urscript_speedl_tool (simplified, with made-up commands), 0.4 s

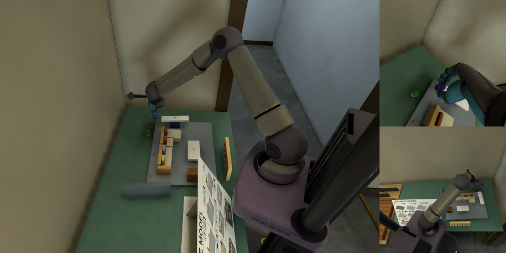R -142 762 907, 0 100 0, -10 0 99, 16, tips 15 33 123, 23 64 125, 5 64 125, -10 43 56, -22 42 51. Base. Camera 889, 3 68 73, 100 -4 0

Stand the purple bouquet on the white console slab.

speedl(in_tool([-0.185, 0.036, -0.011, 0.01, -0.01, 0.18]), a=5)
rq_move(251)
set_thumb([0.000, 0.000, 0.000])
set_index([0.000, 0.000, 0.000])
set_middle([0.000, 0.000, 0.000])
set_ring([0.000, 0.000, 0.000])
set_little([0.000, 0.000, 0.000])
set_base([0.000, 0.000, 0.000])
